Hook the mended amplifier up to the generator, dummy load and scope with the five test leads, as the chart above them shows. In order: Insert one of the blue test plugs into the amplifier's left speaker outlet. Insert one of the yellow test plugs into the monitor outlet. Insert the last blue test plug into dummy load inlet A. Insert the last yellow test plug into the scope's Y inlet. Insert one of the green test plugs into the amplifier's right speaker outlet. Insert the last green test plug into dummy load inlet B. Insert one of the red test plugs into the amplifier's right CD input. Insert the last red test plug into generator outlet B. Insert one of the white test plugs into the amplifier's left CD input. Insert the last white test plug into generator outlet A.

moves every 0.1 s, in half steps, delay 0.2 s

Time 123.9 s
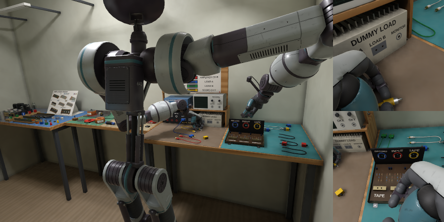C514 R604586517441581508553531579010t524537634i526579635m509554592e621482391 L556637619517592465426488434000t524456633i528430635m509446584e425595570

Lt503484491i502515491m500499497
Lt503482490i503516490
Lm500498498
hold
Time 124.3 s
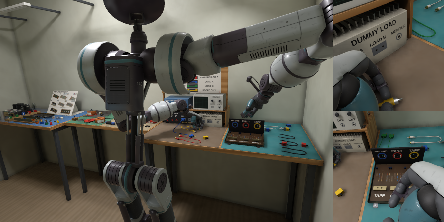C514 R604586517441581508553531579010t524537634i526579635m509554592e621482391 L556637619517592465426488434000t524456633i528430635m509445580e425595570

L500500500
L500496500
L498490500500498500500
L496476498498492500500t503486493i503513493
L493462491498484502500t502490495i502510495m500500499
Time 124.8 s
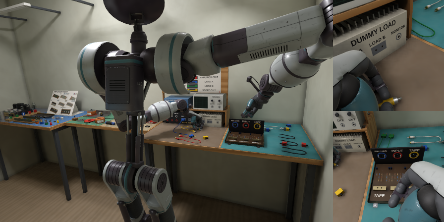C514 R604586517441581508553531579010t524537634i526579635m509554592e621482391 L556636619516592465426488434000t524456633i527430635m509444578e425596570

L490446483496472503500t501492496i501507496
L487436474496462503500t501491496i500508495
L484430466493452505500t502489495i502510494m500500501
L483432458491444505500t502487494i502512493
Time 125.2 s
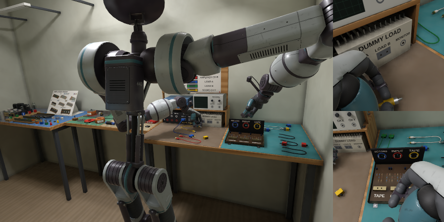C514 R604586518441581508553531579010t524537634i526579635m509554592e621482391 L555629617520592465435486425000t524456633i528430635m509444578e423596570

L486436452491440505500t503486493i503514492
L488446446491440505500t503484492i503515491
L498458437489440505500t503482491i503517490e546522467
L506474432489440505500e542504489
